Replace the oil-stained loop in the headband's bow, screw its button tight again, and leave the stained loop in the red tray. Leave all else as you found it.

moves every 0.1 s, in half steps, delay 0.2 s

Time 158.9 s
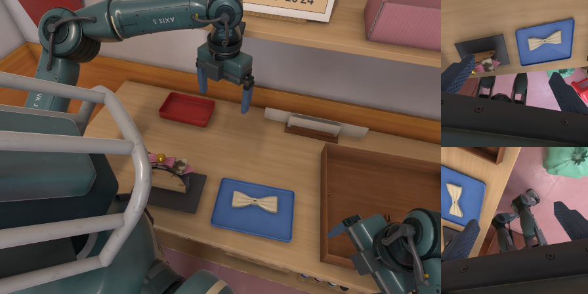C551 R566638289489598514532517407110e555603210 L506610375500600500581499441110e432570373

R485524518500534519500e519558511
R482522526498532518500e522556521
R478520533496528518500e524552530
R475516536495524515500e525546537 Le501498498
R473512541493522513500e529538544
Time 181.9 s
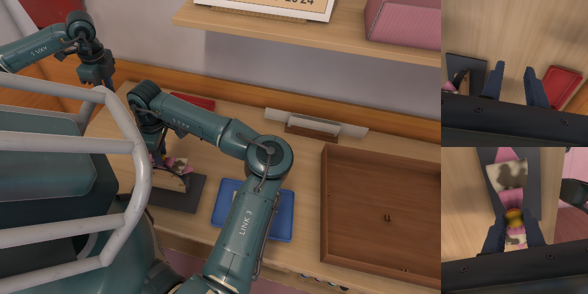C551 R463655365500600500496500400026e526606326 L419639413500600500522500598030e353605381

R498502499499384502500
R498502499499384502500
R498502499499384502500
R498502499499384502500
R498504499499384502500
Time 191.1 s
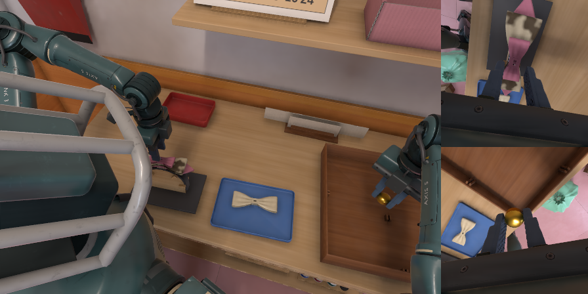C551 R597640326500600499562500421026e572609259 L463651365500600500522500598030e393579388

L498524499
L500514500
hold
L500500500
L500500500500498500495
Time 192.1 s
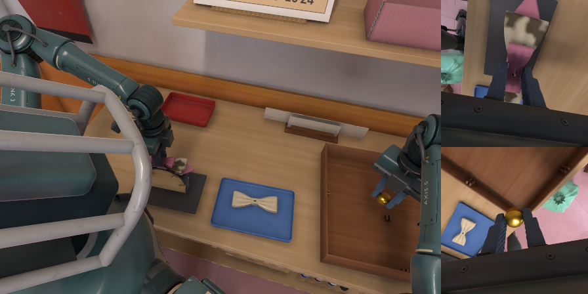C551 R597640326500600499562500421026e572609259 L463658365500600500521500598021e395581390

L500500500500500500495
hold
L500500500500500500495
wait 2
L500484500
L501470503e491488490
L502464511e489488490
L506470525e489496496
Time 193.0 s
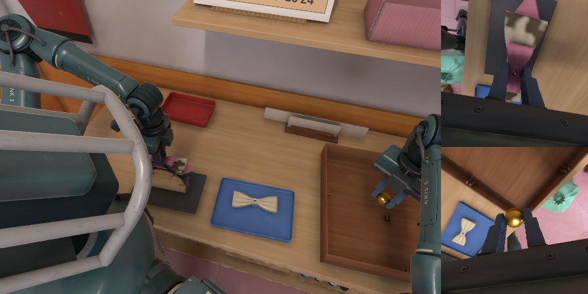C551 R597640326500600499562500421026e572609259 L463656365499600500521500598019e395581389

L512480555e492508504
L518490581e497516509
L520506594e503522516
L518526593e510526519
L517554578e516532521
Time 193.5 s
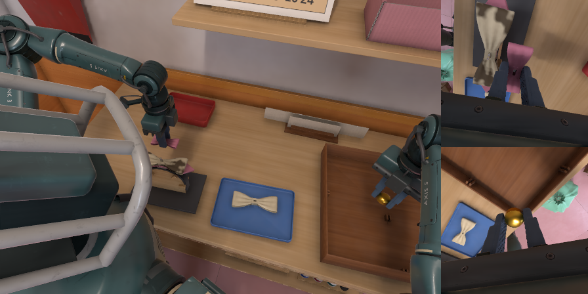C551 R597640326500600499562500421026e572609259 L466650378500600500521500598019e393581389

L514580558e520536522
L509596539e522538523
L505602527e519544524
L503602520e514562526
L504598518
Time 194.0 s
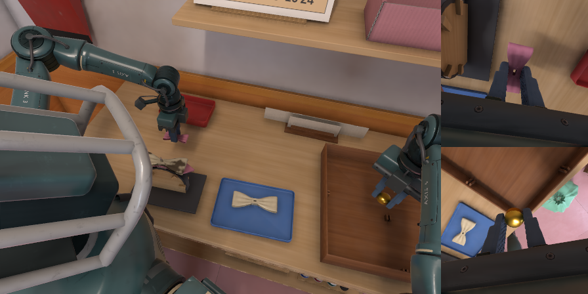C551 R597640326500600499562500421026e572609259 L469668395499600500521500598019e397590395

L504580514
L503560510
L502544505
L501532504
L499526502
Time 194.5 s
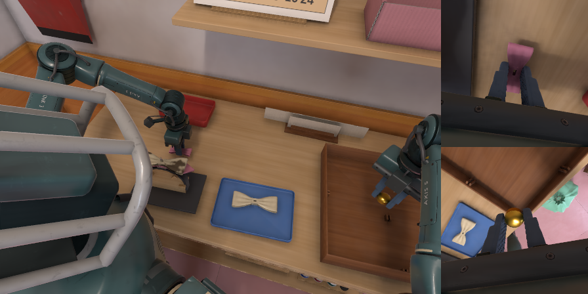C551 R597640326500600499562500421026e572609260 L470690399499600500521500598019e402603399

L500524500e502520505
L500514500
hold
hold
hold
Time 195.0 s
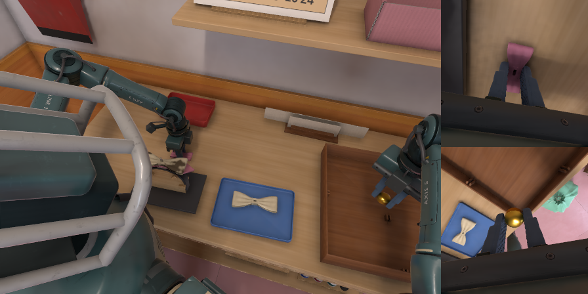C551 R597640326500600499562500421026e572609259 L470695400499600501521500598019e403607401

L500500500498500499513
hold
hold
hold
L500486500
L501462498
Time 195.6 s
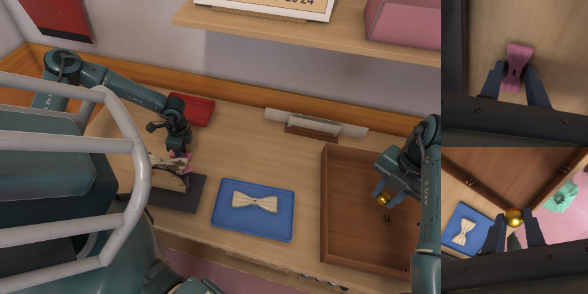C551 R597640326500600499562500421026e572609259 L470695400500600500521500598032e403607401

L501432492
L499410485
L498400482
L498396480
L499398474e488452481
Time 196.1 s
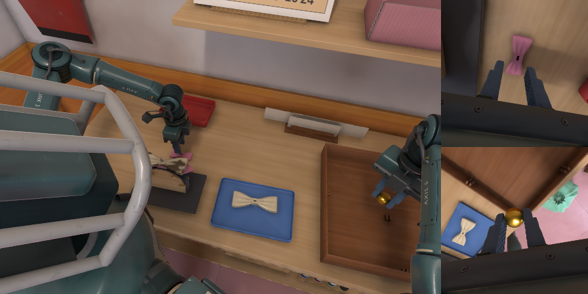C551 R597640326500600499562500421026e572609259 L470680397500600500521500598032e399602399

L497400467
L496410452
L494428432
L494452415
L493476404e508466484
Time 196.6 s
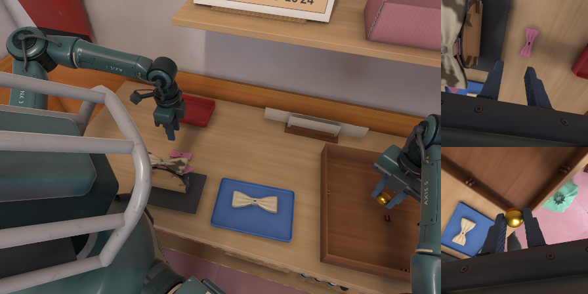C551 R597640326500600499562500421026e572609259 L469654388500600500521500598032e395591395

L492494408500500500500
L492502425
L496504452
hold
hold
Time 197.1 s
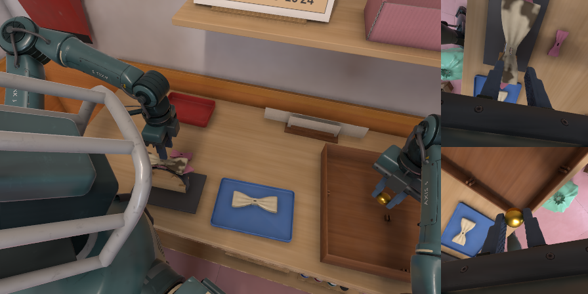C551 R597640326500600499562500421026e572609259 L467650366500600500521500598032e397583391

L500500500
L500500500
L496508501
L483524505
L479536505
L481538506
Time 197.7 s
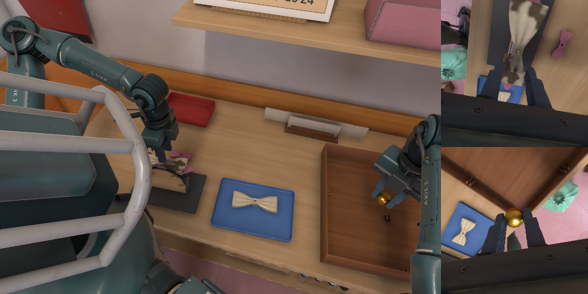C551 R597640326500600499562500421026e572609259 L467651364500600500521500598032e397583391

L489534502500502500500
L496528501
L500520500e506500502
L500510500
hold
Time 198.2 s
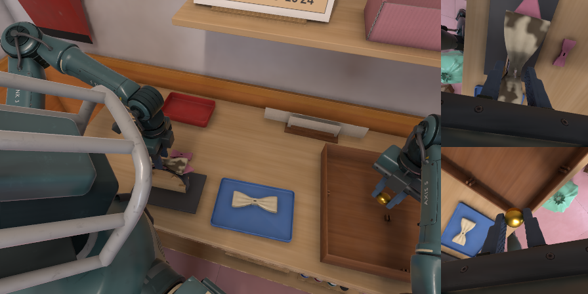C551 R597640326500600499562500421026e572609259 L463660366500600500522500598032e395587393

hold
L500500500500500500495
hold
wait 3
L500500500500500500495
L500500500500500500495
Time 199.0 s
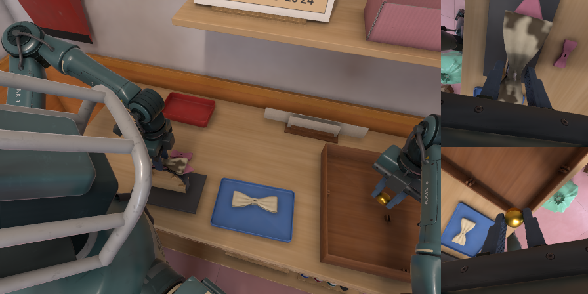C551 R597640326500600499562500421026e572609259 L463661366500600500522500598029e396587393

L500500500500500500495
L500500500500500500495
L500500500500500500495
hold
L500500500500500500495
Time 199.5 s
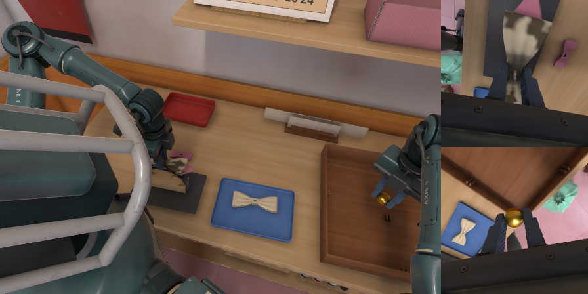C551 R597640326500600499562500421026e572609259 L463661366500600500522500598019e396587393

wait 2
L500482500
L500464500
L499456502
L502458507
L510468527
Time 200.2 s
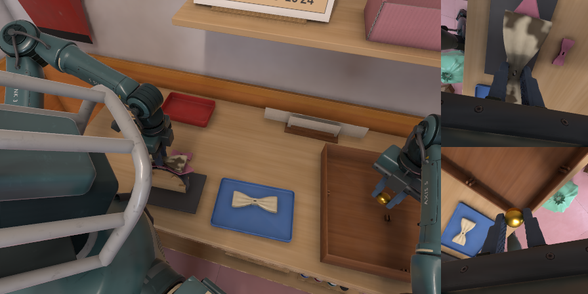C551 R597640326500600499562500421026e572609259 L463656365500600500522500598019e395586392

L516478550
L524488576
L529496593502502501500e510512508
L530508600502504501500e518514509
L531520598e523520512
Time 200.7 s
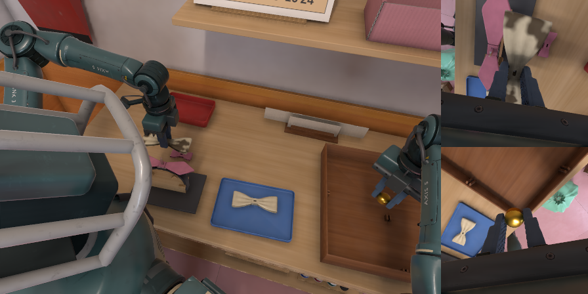C551 R597640326500600499562500421026e572609259 L467649378500600499522501598019e393586392

L529532597e526526516
L528540595500502500500e531528515
L529548593500504500500e535530515
L528552588
L528552588503502499500
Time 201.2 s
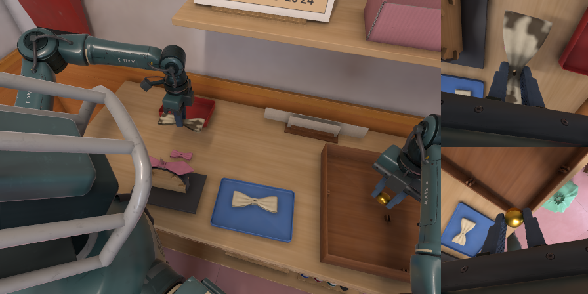C551 R597640326500600499562499421026e572609259 L475656403499600499524501597019e400592395

L528554588503502499500
L530554589503504499500
L529554587
L528552588
L527550586500502500500
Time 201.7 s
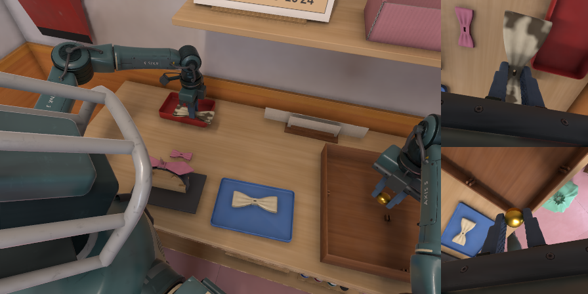C551 R597640326500600499562499421026e572609259 L482670427500600500527500596019e412602399

L523542572
L520532552503502499500
L512516527503502499500
hold
L502500501
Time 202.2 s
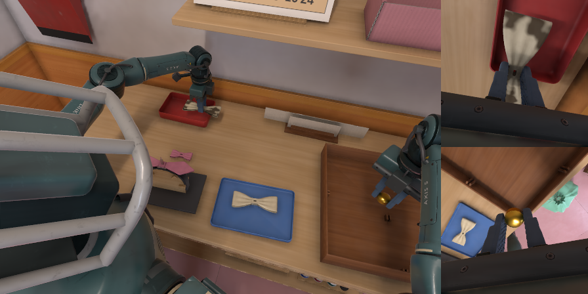C551 R597640326500600499562500421026e572609259 L488681445500600500528500596019e429615398

hold
L496500501
L474502508
L445504517
L417506524
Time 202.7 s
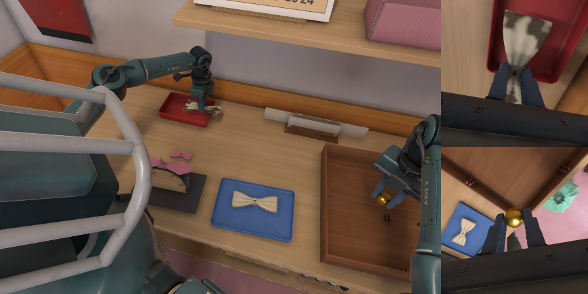C551 R597640326500600499562500421026e572609260 L487681445500600500529500596019e430616397

L406512526
L427534521
L457556513e475516504
L483558505e496520501
L495544502
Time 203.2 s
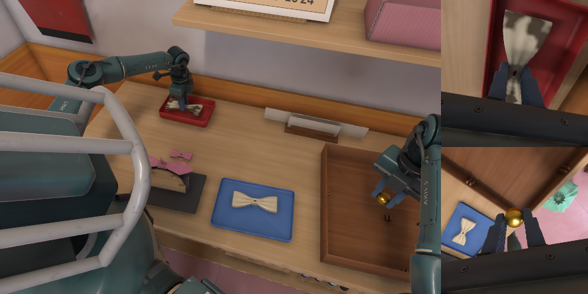C551 R597640326500600499562500421026e572609260 L468686451500600500528500596019e414616401

L500522500
hold
hold
hold
L500500500500500500513
hold
